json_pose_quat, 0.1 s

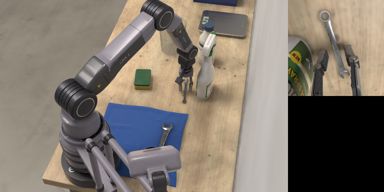R 476 105 27, 0 0 -100, -78 62 0, 28. Camera -201 -803 1213, 32 60 -74, 86 -51 -4
{"arm": {"position": [0.476, 0.105, 0.027], "rotation": [0.001, -0.435, 0.900, 0.000], "gripper": 0.028}}

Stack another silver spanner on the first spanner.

{"arm": {"position": [0.477, 0.106, 0.018], "rotation": [0.001, -0.437, 0.899, 0.000]}}
